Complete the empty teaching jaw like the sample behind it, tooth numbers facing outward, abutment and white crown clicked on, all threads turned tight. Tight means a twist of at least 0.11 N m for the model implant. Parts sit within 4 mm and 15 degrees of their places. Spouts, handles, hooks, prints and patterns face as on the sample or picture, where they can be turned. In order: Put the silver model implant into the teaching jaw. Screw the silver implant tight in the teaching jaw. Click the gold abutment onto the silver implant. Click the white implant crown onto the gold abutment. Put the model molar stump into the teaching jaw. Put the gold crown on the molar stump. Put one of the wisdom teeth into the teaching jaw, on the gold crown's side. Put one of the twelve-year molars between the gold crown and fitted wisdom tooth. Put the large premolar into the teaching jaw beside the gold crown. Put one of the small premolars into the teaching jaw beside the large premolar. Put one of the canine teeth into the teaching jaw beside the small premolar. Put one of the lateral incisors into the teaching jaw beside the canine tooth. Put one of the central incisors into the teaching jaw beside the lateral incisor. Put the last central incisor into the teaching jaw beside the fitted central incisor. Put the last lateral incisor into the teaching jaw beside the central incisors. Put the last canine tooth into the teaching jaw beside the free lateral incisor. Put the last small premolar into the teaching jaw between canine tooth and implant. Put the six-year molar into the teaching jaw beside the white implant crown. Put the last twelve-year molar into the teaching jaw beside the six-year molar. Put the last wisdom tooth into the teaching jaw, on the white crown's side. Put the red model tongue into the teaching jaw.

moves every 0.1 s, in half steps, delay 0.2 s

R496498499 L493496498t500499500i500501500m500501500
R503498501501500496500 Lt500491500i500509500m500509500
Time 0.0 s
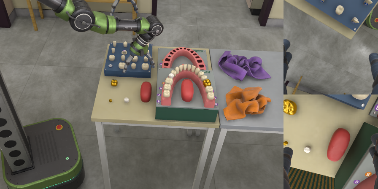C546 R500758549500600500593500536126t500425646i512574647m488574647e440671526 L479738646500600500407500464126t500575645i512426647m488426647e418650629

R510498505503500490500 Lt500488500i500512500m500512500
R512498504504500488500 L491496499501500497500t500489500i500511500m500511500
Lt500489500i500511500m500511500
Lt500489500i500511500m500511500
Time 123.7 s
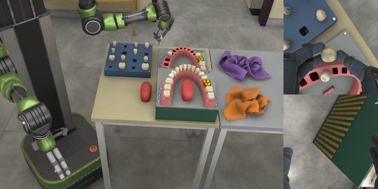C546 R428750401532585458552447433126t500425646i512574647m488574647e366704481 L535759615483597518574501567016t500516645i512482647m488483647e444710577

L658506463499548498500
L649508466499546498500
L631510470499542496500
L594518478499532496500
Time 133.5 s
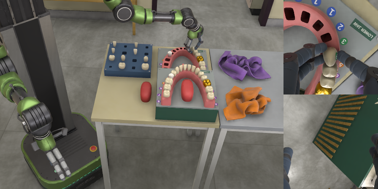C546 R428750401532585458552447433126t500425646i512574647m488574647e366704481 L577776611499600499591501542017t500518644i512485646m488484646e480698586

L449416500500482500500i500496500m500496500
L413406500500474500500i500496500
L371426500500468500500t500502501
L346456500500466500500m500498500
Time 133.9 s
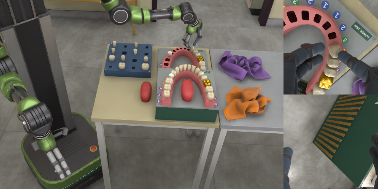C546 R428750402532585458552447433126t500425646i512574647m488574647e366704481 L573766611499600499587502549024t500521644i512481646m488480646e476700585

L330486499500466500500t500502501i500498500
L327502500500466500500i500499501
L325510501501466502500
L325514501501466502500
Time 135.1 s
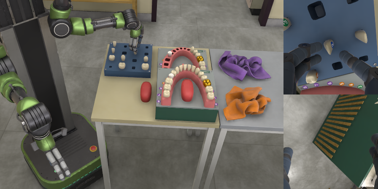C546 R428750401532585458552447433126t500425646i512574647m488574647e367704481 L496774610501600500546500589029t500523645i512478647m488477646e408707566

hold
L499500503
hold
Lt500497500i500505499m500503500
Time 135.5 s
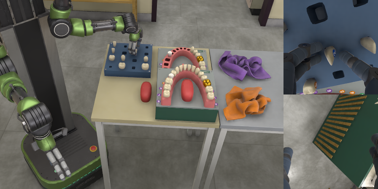C546 R428750401532585458552447433126t500425646i512574647m488574647e367704481 L496779610500600500544500590029t500523645i512478647m488477646e408707566

L499502503500498500500t500496500i500506499m500504500
L499504503t500496500
L499504503t500496500i500504500m500504500
Lt500496500i500504500m500504500
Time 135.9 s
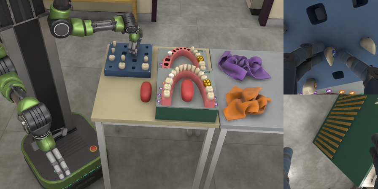C546 R428750401532585458552447433126t500425646i512574647m488574647e366704481 L496779610500600500544500590022t500520645i512482646m488480646e408707566

Lt500496500i500504500m500504500
Lt500496500i500504500m500504500
Lt500496500i500504500m500504500
Lt500498500i500504500m500504500
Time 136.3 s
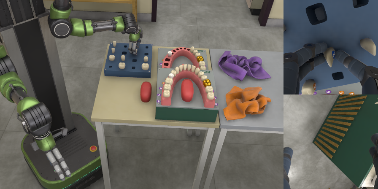C546 R428750401532585458552447433126t500425646i512574647m488574647e366704481 L496779611500600500544500590014t500516645i512486646m488484646e408707566

Lt500499500i500501500m500501500
Lt500495498i500503499m500503499
L498498501t500490496i500506497m500506497
L498494501t500488495i500508497m500508497
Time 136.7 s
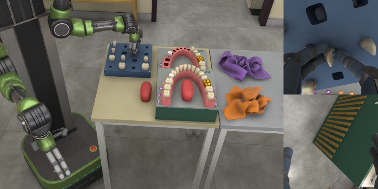C546 R428750401532585458552447433126t500425646i512574647m488574647e366704481 L496779611500600500544500590011t500515646i512487647m488486647e408707566

L500482500i500508497m500508497
L501466502i500509497m500509497
L503442501500504500500
L510420503500510500500
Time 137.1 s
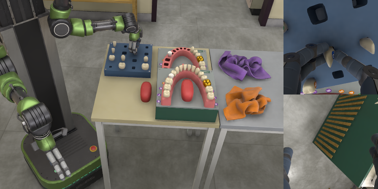C546 R428750401532585458552447433126t500425646i512574647m488574647e366704481 L496777610500600500544500590008t500513645i512488646m488486646e408707566

L537404504500518500500i500508497
L572402507500524500500
L609422509500528500500
L632452510500528500500
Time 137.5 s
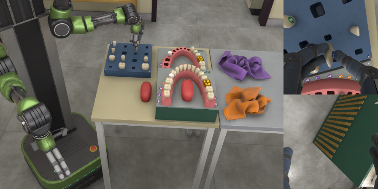C546 R428750401532585458552447433126t500425646i512574647m488574647e366704481 L500763611500600500550500587008t500513645i512489646m488487646e408707566

L647480511500530500500
L652498512500530500500
L652506512500530500500
L649508510499528498500
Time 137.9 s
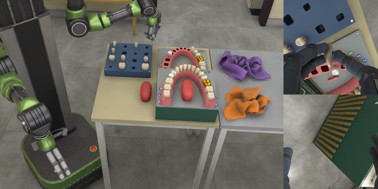C546 R428750401532585458552447433126t500425646i512574647m488574647e366704481 L523755612500600500565500576008t500513645i512489646m488487646e427711573

L649510510499528498500
L647514509499528498500
L639522510499528498500
L621528509499526498500
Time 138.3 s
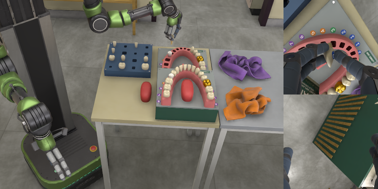C546 R428750401532585458552447433126t500425646i512574647m488574647e366704481 L551757614499600500577501564008t500513645i512489646m488487646e451709580

L587536506499520498500
L550538504499514498500
L519528500
hold
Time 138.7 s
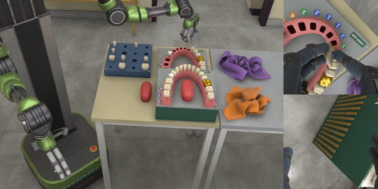C546 R428750402532585458552447433126t500425646i512574647m488574647e366704481 L571763616499600500586501552008t500513645i512489646m488487646e472702585

L498502501
L496500501
hold
L498500501
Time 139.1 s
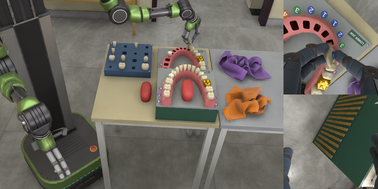C546 R428750401532585458552447433126t500425646i512574647m488574647e366704481 L573766616499600500587501550008t500513645i512489646m488487646e474701586

L498512501
L498524501498500501500
L498532501
L498536501
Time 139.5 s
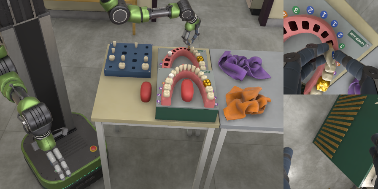C546 R428750402532585458552447433126t500425646i512574647m488574647e366704481 L573767616499600500587501550008t500513645i512489646m488487646e474701586

L496536501
L496536501
L496536499
L496534499
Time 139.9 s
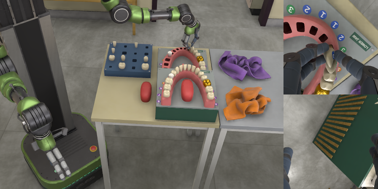C546 R428750402532585458552447433126t500425646i512574647m488574647e366704481 L573774616499600499587502550008t500513645i512489646m488487646e476700587

L498524501
L494520500
hold
hold
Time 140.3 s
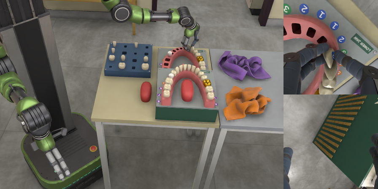C546 R427750401532585458552447433126t500425646i512574647m488574647e366704481 L573777616500600499587501550008t500512644i512489646m488486646e478699587

L496510499t500492497i500506498m500506498
L494500500499500503500t500498499i500502499m500502499
L496498499t500501500i500499500m500499500
L496492501t500502500i500498500m500498500
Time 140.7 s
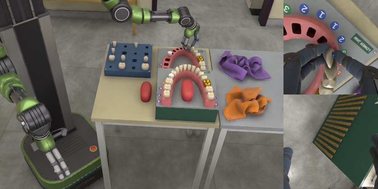C546 R428751401532585458552447433126t500425646i512574647m488574647e366704481 L573777616499600499587501550008t500513644i512489646m488486646e478699587

L492470501500496500500t500503500i500497500m500497500
L484444501500492500500t500504500i500496500m500496500
L453414499502486499500t500507500i500492500m500494500
L417406499502482499500t500506501
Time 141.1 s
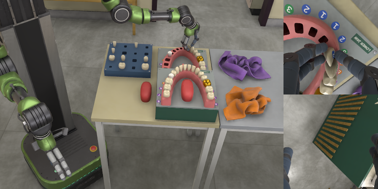C546 R428750402532585458552447433126t500425646i512574647m488574647e366704481 L573774616498600498586502551014t500515644i512486646m488484646e476700587

L376424496500480500500t500505501
L351452496500478500500
L336480495500478500500
L330496497500478500500
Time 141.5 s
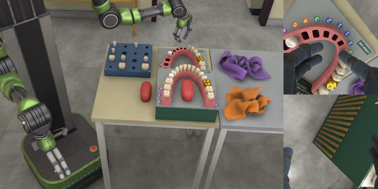C546 R428750401532585458552447433126t500425646i512574647m488574647e366704481 L561761615500600499581501559025t500521645i512479646m488479646e463706583

L330506497501478502500
L330508497501476502500
L330510497501476502500
L329510495500478500500
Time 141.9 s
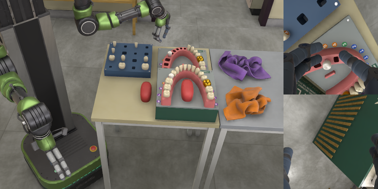C546 R428750402532585458552447433126t500425646i512574647m488574647e366704481 L532759615500600499572500569027t500523645i512478646m488478646e437711577

L331510494500478500500
L332512496501478502500
L334518497501478502500
L340530495501478502500
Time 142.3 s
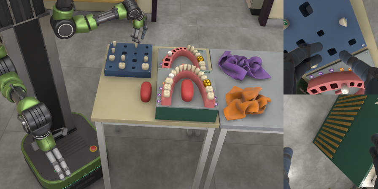C546 R428750401532585458552447433126t500425646i512574647m488574647e366704481 L498761614501600499561500580027t500523645i512478646m488478646e411708566

L359554495500478500500
L385574497501480502500
L425578498501484502500
L464568500
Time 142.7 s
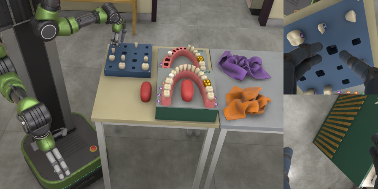C546 R428750401532585458552447433126t500425646i512574647m488574647e367704481 L471768613501600499549500587027t500523645i512478646m488478646e396698548

L488544502500496500500
hold
hold
hold
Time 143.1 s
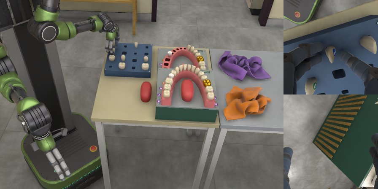C546 R428750401532585458552447433126t500425646i512574647m488574647e366704481 L464778612500600500544500590027t500523645i512478646m488478646e396696541

hold
L499502503t500495500i500504500m500504500
L499504504
Lt500495500
Lt500495500i500504500m500504500
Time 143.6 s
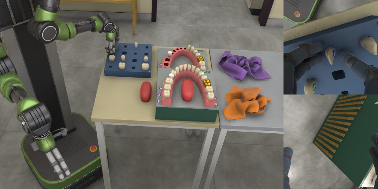C546 R428751401532585458552447433126t500425646i512574647m488574647e366704481 L464779612500600500544500590026t500522645i512479646m488479646e397696541

Lt500495500i500504500
Lt500495500i500504500m500504500
Lt500495500i500504500m500504500
Lt500495500i500504500
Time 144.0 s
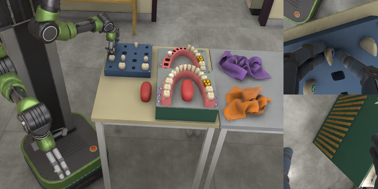C546 R428750401532585458552447433126t500425646i512574647m488574647e366704481 L464779613500600500544500590015t500515645i512484646m488483646e397696541

Lt500501500i500504501m500504501
Lt500497499i500501500m500501500
L498498501t500492496i500504498m500504498
L499494503t500487494i500506496m500506496
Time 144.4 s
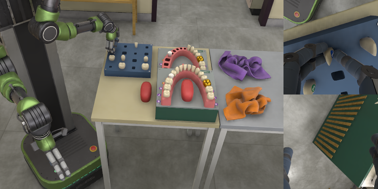C546 R428750401532585458552447433126t500425646i512574647m488574647e366704481 L464779613500600500544500590009t500513646i512487647m488486647e397696541

L499480503t500488494i500508496m500508496
L501464502t500489495
L503434501t500490496i500508497
L516412503m500508497
